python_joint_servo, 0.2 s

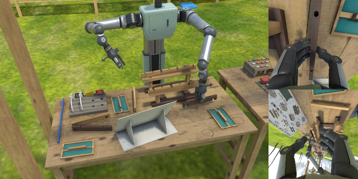R joints 134 95 -119 114 -76 24 -63, 453 -393 381, 28 50 -82, -95 7 -29, 34, tips 0 -26 145, 23 25 147, 0 25 146, -23 25 146. L joints 86 18 -126 61 -55 13 -35, 625 200 77, 0 1 -100, 99 11 0, 10, tips 0 14 144, 23 -13 146, 0 -13 146, -23 -13 146. Torso joints 827. Base. Camera 1969 -505 1251, -80 11 -59, 17 98 -6
right.servo_j([2.333, 1.651, -2.081, 1.993, -1.318, 0.421, -1.105])
right.gripper.move(0.034)
right.move_thumb(0.000, -0.026, 0.145)
right.move_index(0.023, 0.025, 0.147)
right.move_middle(0.000, 0.025, 0.146)
right.move_ring(-0.023, 0.025, 0.146)
left.servo_j([1.494, 0.308, -2.193, 1.067, -0.959, 0.218, -0.608])
left.gripper.move(0.010)
left.move_thumb(0.000, 0.014, 0.144)
left.move_index(0.023, -0.013, 0.146)
left.move_middle(0.000, -0.013, 0.146)
left.move_ring(-0.023, -0.013, 0.146)
torso.move(0.827)
base.move(0.000, 0.000, 0.000)

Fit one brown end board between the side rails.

right.servo_j([2.333, 1.652, -2.080, 1.994, -1.319, 0.421, -1.106])
right.move_thumb(0.000, -0.027, 0.145)
left.servo_j([1.599, 0.360, -2.156, 1.183, -1.043, 0.228, -0.585])
left.gripper.move(0.000)
left.move_thumb(0.000, -0.013, 0.129)
left.move_index(0.023, 0.003, 0.139)
left.move_middle(0.000, 0.001, 0.140)
left.move_ring(-0.023, 0.003, 0.139)
